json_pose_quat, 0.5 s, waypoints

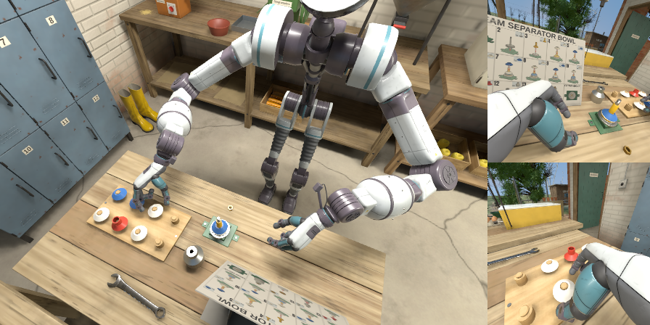R 748 -391 52, 42 34 -84, 67 -75 3, 48, tips 21 11 153, 21 104 154, 9 54 93. L 679 81 93, -1 -70 -71, -100 1 0, 19, tips 21 -30 153, 22 -85 155, 9 -54 93. Base. Camera 1013 90 899, -56 -23 -79, -40 92 2
{"right": {"position": [0.748, -0.391, 0.052], "rotation": [0.088, -0.894, -0.346, -0.270], "gripper": 0.048, "thumb": [0.021, 0.011, 0.153], "index": [0.021, 0.104, 0.154], "middle": [0.009, 0.054, 0.093]}, "left": {"position": [0.679, 0.081, 0.093], "rotation": [0.270, 0.651, -0.658, 0.265], "gripper": 0.019, "thumb": [0.021, -0.030, 0.153], "index": [0.022, -0.085, 0.155], "middle": [0.009, -0.054, 0.093]}, "base": [0.000, 0.000, 0.000]}

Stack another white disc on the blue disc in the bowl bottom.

{"right": {"position": [0.756, -0.385, 0.037], "rotation": [0.087, -0.894, -0.345, -0.271]}, "left": {"position": [0.679, 0.080, 0.093]}}
